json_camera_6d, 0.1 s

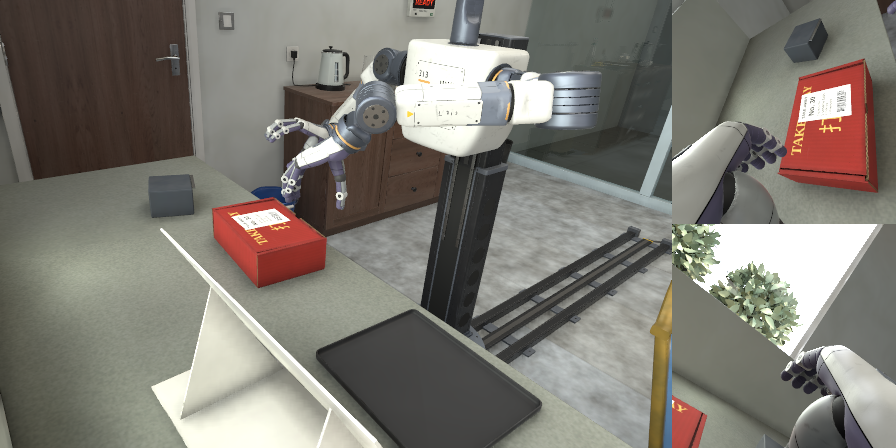R -139 -187 1224, -74 65 -17, -42 -64 -64, 80, tips 15 -1 124, 21 94 126, 3 94 125, -13 95 122, -28 95 107. L -37 -52 934, -6 90 44, 93 21 -30, 81, tips 15 1 124, 21 -94 125, 4 -95 125, -12 -95 122, -27 -94 107. Base. Camera 1366, 6 -90 -44
{"right": {"position": [-0.139, -0.187, 1.224], "rotation": [0.525, 0.403, -0.750, -0.422, -0.642, -0.640], "gripper": 0.080, "thumb": [0.015, -0.001, 0.124], "index": [0.021, 0.094, 0.126], "middle": [0.003, 0.094, 0.125], "ring": [-0.013, 0.095, 0.122], "little": [-0.028, 0.095, 0.107]}, "left": {"position": [-0.037, -0.052, 0.934], "rotation": [0.360, -0.389, 0.848, 0.931, 0.213, -0.298], "gripper": 0.081, "thumb": [0.015, 0.001, 0.124], "index": [0.021, -0.094, 0.125], "middle": [0.004, -0.095, 0.125], "ring": [-0.012, -0.095, 0.122], "little": [-0.027, -0.094, 0.107]}, "base": [0.000, 0.000, 0.000]}

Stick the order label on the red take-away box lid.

{"done": true}
